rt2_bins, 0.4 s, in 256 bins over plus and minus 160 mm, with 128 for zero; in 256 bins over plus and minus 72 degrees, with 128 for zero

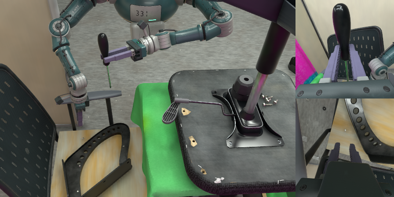R 365 -282 594, 4 -11 -99, 93 36 0, 23. L 399 -128 979, 50 -86 1, -85 -50 -18, 21. Camera 1210 28 1623, -70 -1 -72, -3 100 2

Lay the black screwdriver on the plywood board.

0 128 128 155 128 128 128 182 128 128 155 128 128 128 255
